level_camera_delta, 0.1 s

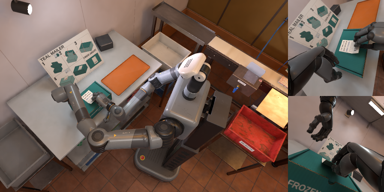R -233 1167 620, -58 70 42, -49 -71 50, 4, tips 16 35 122, 24 54 125, 6 57 123, -13 52 120. L -345 1120 554, 11 96 -26, 20 -28 -94, 26, tips 17 -25 124, 25 -68 125, 6 -68 125, -15 -69 121. Base. Camera 2156, 8 87 49, 100 -9 0

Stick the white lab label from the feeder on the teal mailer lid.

R501506498500500500501t500500501i500500500m500500500r500500500 L500500500500500500501t500500500i500500500m500500500r500500500 B500500500
